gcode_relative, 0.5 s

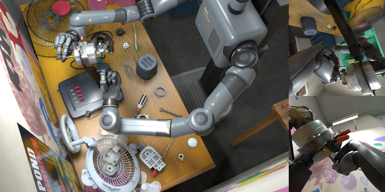R 758 -36 397, 48 88 4, 2 -5 100, 1, tips 17 36 123, 24 53 124, 6 53 124, -14 43 56. L 617 37 350, -4 -81 59, 45 51 73, 0, tips 17 -38 107, 24 -50 109, 6 -45 65, -13 -43 58. Base. Camera 675 587 1384, -16 -35 -93, -94 33 4

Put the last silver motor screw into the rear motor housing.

T1 G91 G1 X0.0 Y0.0 Z0.0 A0.0 B0.0 C0.0 S0.3
T2 G91 G1 X1.4 Y-8.9 Z6.5
